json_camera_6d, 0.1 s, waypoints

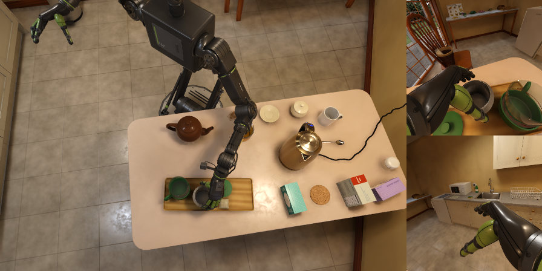R -574 -363 989, -5 95 32, -93 7 -35, 96, tips 15 -12 123, 21 106 124, 4 106 125, -13 107 122, -28 104 102. L 1 282 1202, -50 41 76, -13 -91 40, 96, tips 15 14 122, 21 -98 126, 4 -99 125, -13 -101 121, -28 -99 105. Base. Camera 1335, -1 -35 -94
{"right": {"position": [-0.574, -0.363, 0.989], "rotation": [0.357, 0.317, -0.879, -0.933, 0.074, -0.352], "gripper": 0.096, "thumb": [0.015, -0.012, 0.123], "index": [0.021, 0.106, 0.124], "middle": [0.004, 0.106, 0.125], "ring": [-0.013, 0.107, 0.122], "little": [-0.028, 0.104, 0.102]}, "left": {"position": [0.001, 0.282, 1.202], "rotation": [-0.856, -0.107, -0.506, -0.126, -0.906, 0.405], "gripper": 0.096, "thumb": [0.015, 0.014, 0.122], "index": [0.021, -0.098, 0.126], "middle": [0.004, -0.099, 0.125], "ring": [-0.013, -0.101, 0.121], "little": [-0.028, -0.099, 0.105]}, "base": [0.000, 0.000, 0.000]}

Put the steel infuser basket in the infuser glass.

{"right": {"position": [-0.573, -0.364, 0.989], "rotation": [0.357, 0.316, -0.879, -0.933, 0.074, -0.352], "gripper": 0.096, "thumb": [0.015, -0.012, 0.123], "index": [0.021, 0.106, 0.124], "middle": [0.004, 0.106, 0.125], "ring": [-0.013, 0.107, 0.122], "little": [-0.028, 0.104, 0.102]}, "left": {"position": [0.001, 0.282, 1.204], "rotation": [-0.857, -0.114, -0.503, -0.118, -0.906, 0.407], "gripper": 0.078, "thumb": [0.015, 0.003, 0.125], "index": [0.021, -0.088, 0.126], "middle": [0.004, -0.087, 0.125], "ring": [-0.013, -0.088, 0.121], "little": [-0.028, -0.097, 0.106]}, "base": [0.000, 0.000, 0.000]}
